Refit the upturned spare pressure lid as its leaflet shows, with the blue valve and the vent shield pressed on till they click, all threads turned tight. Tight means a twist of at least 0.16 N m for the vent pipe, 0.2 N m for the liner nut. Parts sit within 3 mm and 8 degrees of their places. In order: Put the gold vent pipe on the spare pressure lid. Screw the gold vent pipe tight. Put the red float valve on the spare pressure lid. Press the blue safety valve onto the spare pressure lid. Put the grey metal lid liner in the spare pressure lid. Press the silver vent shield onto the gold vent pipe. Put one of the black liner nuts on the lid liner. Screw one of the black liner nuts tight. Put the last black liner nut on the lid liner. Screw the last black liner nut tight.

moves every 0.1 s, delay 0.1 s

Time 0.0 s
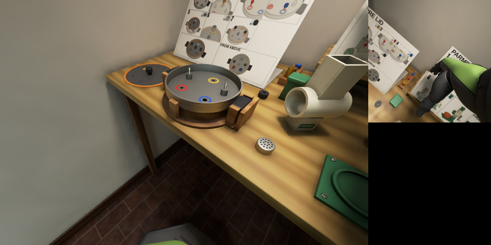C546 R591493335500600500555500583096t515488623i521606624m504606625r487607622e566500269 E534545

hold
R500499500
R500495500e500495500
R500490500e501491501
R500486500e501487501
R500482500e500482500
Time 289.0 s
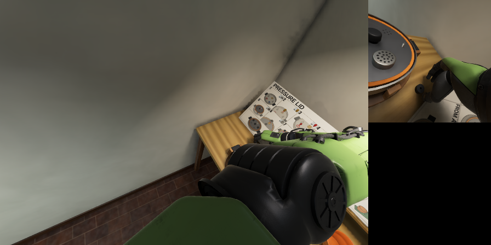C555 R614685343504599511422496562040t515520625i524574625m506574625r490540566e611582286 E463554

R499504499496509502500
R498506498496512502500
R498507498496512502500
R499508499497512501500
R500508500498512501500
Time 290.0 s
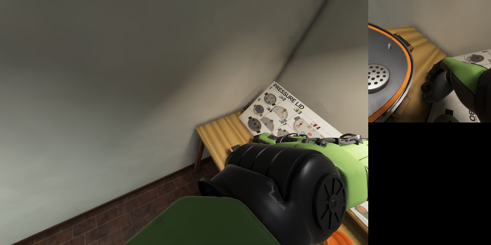C555 R613692342500600500451500587040t515520625i524574625m506574625r490540566e611586282 E463554

R500502500
hold
hold
Rt500505500i500497501m500496500
Rt500506500m500495500
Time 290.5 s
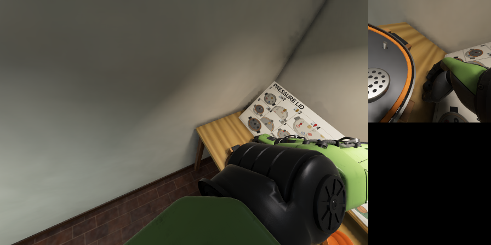C555 R613694341500600500457500590039t515520625i524574625m506574625r490540566e610588281 E463554

Rt500506499i500496500m500495500
Rt500506500i500494500m500495500
Ri500494500m500495500
Rt500504500i500495500m500495500
Rt500505500i500494500m500495500
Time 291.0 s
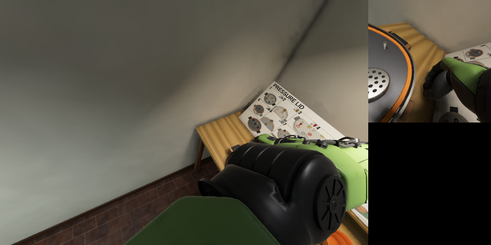C555 R613694341500600500457500590022t515529625i524566626m506565625r490540566e610588281 E463554

Rt500501500i500499500m500499500
Rt500507498i499497499m500498499r500500499
R500500500t501514496i499494498m500495498r500500497
Rt502517494i499492497m500493496
Rt502516495m500493497r500500497
Rt502516495i499490497m500492497r500500497
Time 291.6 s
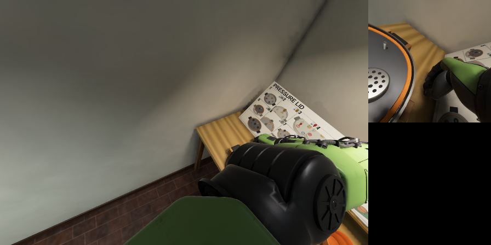C555 R613694341500600500457500590018t515531624i524565626m506564625r490541564e610588281 E463554

hold
Rr500500497
R500499500500499500500
R500496500500497500500r500501497
R500492500499494500500
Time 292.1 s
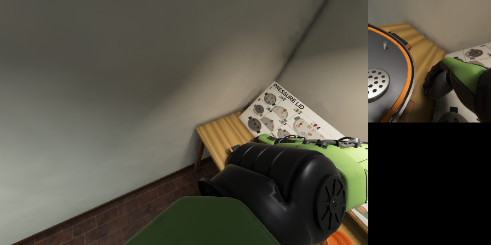C555 R613694341500600500457500590018t515531624i525565625m507563625r490541559e610588281 E463554

R500486500499490500500
R499482501498487501500r500501498
R495486505501485498500
R489492509504485495500
R485495512505485493500
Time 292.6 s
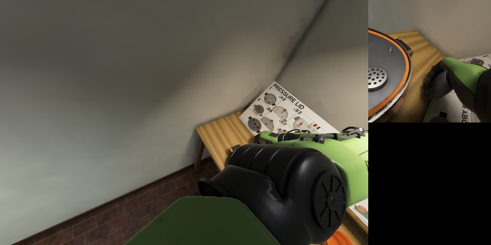C555 R612688342501600499440501580018t515531624i525564625m507563625r490542556e611581286 E463554

R484495514506485493500
R482496515507486493500
R480495517507486493500
R476495518507486492500
R471494519508487492500
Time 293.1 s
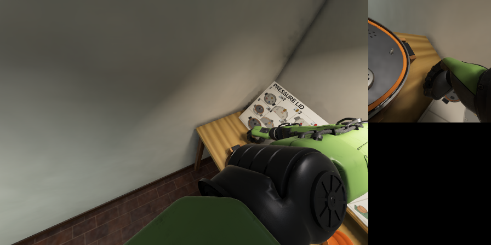C555 R604685350512599512421502562018t515531624i525564625m507563625r490542556e611578291 E463554

R464492521507489494500
R458490521507493495500
R455488520505499497500
R458487516504503499500
R473490510502503500500
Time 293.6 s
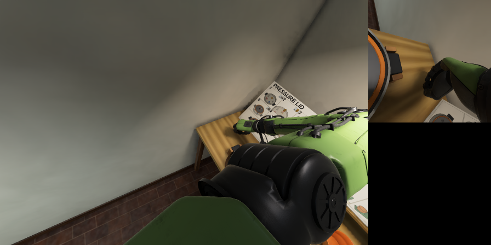C555 R585681361520595526413504550018t515531624i525564625m507563625r490542556e609575297 E463554

R490496503
Rt503516495r500501500
hold
B500500499
B499500490
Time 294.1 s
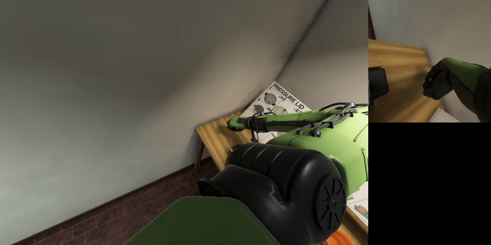C555 R578678364520594527415504552018t516531624i525565625m507563625r490543556e608574299 E463554

B497500473
R501500499 B495500454
R503500498 B494500442
R503500498500501500500 B493500438
B494500443
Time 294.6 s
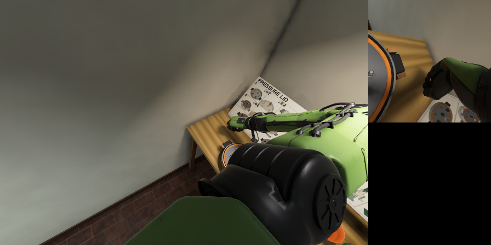C555 R578678364521594527415504552018t516531624i525565625m507563625r490543556e608574299 E463554

B495500455
B497500473
hold
R498499501
hold
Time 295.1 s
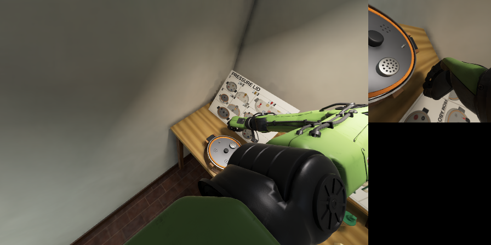C555 R578678364521594527415504553018t516531624i525565625m507563625r490543556e608574299 E463554

R499500500
hold
hold
hold
hold
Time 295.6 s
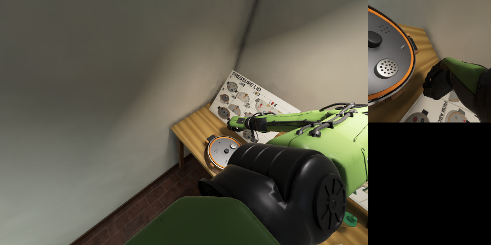C555 R578678364521594527415504553018t516531624i525565625m507563625r490543556e608574299 E463554

R485493502499508499500
R471486501499516498500
R466483498499519499500
R471484494500519501500
R477486491500518503500
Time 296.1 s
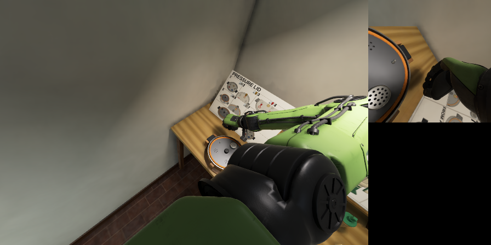C555 R569674364527594521426506567018t516531624i525565625m507563625r490543556e607571303 E463554

R482488489500518504500
R485491486500518506500
R487493484499518507500
R489495482498518507500
R491496482498517508500
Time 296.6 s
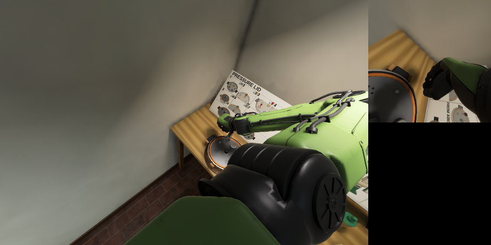C555 R559668357524596512452501588018t516531624i525565625m507563625r490543556e606569305 E463554

R493497482498517508500
R495498482497517508500
R496500483497516509500
R497501484497516509500
R498502486497514509500
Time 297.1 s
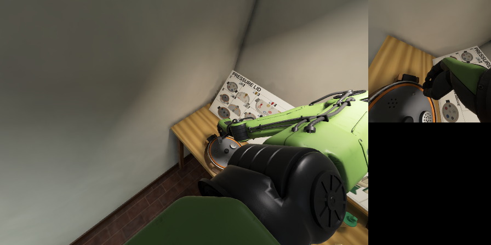C555 R556667347511599502482500598018t516531624i525565625m507563625r490543556e607569304 E463554

R499504490497509507500
R499511495498498504500
R500516498498488502500
R500512500499489501500
hold
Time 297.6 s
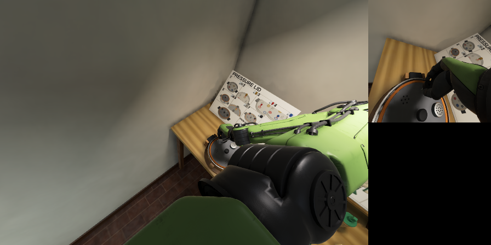C555 R555671342501600497487503599018t516531624i525565625m507563625r490543556e609573299 E463554

R499501500
hold
R500500500
R501502500501501500500
R501505500501502500500
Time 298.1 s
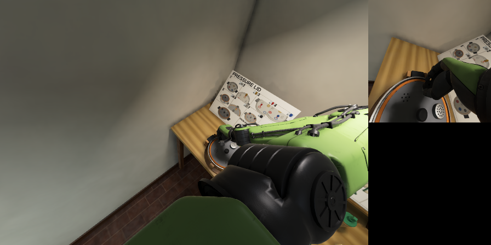C555 R555673342500600496483504599018t516531624i525565625m507563625r490543556e609574297 E463554

R500505499501501501500
R500504499
R499503500
R499503500
R500503500501500500500
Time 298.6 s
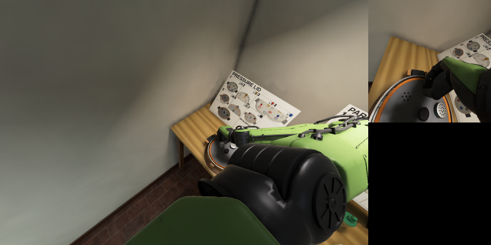C555 R555675342500600498484502599018t516531624i525565625m507563625r490543556e610579292 E463554

R500503500
R500502500
hold
hold
hold
hold
